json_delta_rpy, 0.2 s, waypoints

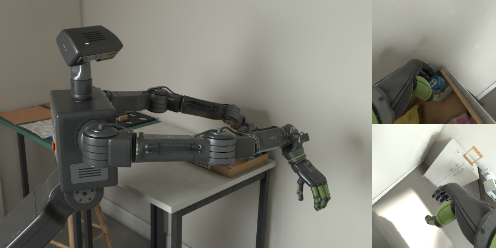R 692 -260 63, 0 3 -100, 50 -87 -3, 54, tips 15 13 124, 21 81 125, 4 81 125, -13 82 122, -28 84 109. L 743 212 51, 17 8 -98, -95 -24 -18, 40, tips 15 -18 125, 21 -73 125, 4 -74 125, -12 -67 122, -27 -69 109. Base. Camera -130 -1397 753, 31 90 -31, 95 -32 2

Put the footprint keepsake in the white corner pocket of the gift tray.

{"right": {"position": {"x": 0.2, "y": 0.1, "z": -0.2}, "thumb": {"thumb_x": 0.1, "thumb_y": 0.1, "thumb_z": 0.0}, "index": {"index_x": 0.0, "index_y": 0.2, "index_z": 0.0}, "middle": {"middle_x": 0.0, "middle_y": 0.1, "middle_z": 0.0}, "ring": {"ring_x": 0.0, "ring_y": 0.2, "ring_z": 0.0}, "little": {"little_x": -0.1, "little_y": -0.5, "little_z": 0.0}}, "left": {"position": {"x": -0.1, "y": 0.1, "z": -0.3}, "grip": 0.26, "thumb": {"thumb_x": 1.0, "thumb_y": -7.0, "thumb_z": -1.0}, "index": {"index_x": -1.0, "index_y": 4.0, "index_z": -1.0}, "middle": {"middle_x": 0.0, "middle_y": 3.0, "middle_z": -1.0}, "ring": {"ring_x": 0.0, "ring_y": 0.1, "ring_z": 0.0}, "little": {"little_x": -0.1, "little_y": 0.2, "little_z": 0.0}}, "base": {"forward": 0.0, "left": -0.1, "turn_left": 0.0}}
